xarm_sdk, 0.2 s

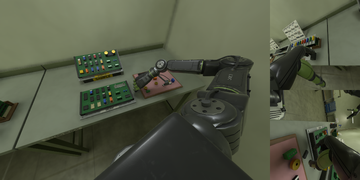R 417 -313 34, 53 13 -84, -20 98 3, 24, tips 15 19 125, 15 74 126, 7 43 74, -10 40 66, -21 39 59. L 437 379 263, -1 0 -100, -98 -20 1, 96, tips 15 12 123, 21 -106 124, 4 -106 125, -13 -107 122, -28 -104 102. Base. Head -36 51. Camera 82 -45 524, 51 -38 -77, -59 -80 0
right.set_servo_cartesian([416.5, -312.8, 33.6, 177.8, 32.9, -169.8])
right.set_gripper_position(216)
right.move_thumb(14.6, 19.5, 124.7)
right.move_index(15.2, 74.4, 125.9)
right.move_middle(6.5, 43.3, 73.8)
right.move_ring(-10.2, 40.4, 65.9)
right.move_little(-21.3, 38.8, 59.5)
left.set_servo_cartesian([437.3, 379.2, 262.9, 179.6, -0.2, -78.5])
left.set_gripper_position(850)
left.move_thumb(15.0, 12.0, 123.1)
left.move_index(21.1, -105.6, 124.2)
left.move_middle(4.0, -106.2, 125.3)
left.move_ring(-12.5, -106.9, 121.5)
left.move_little(-28.1, -104.4, 102.2)
base.move(0.0, 0.0, 0.0)
head.move(-36.5, 50.7)

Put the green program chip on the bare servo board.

right.set_servo_cartesian([418.5, -312.7, 20.7, 178.6, 32.8, -168.9])
right.move_thumb(14.8, 20.1, 124.7)
right.move_ring(-10.3, 40.4, 65.6)
right.move_little(-20.7, 38.9, 59.4)
left.set_servo_cartesian([437.3, 379.1, 262.8, 179.7, -0.2, -78.5])
base.move(-0.2, -0.1, 0.0)
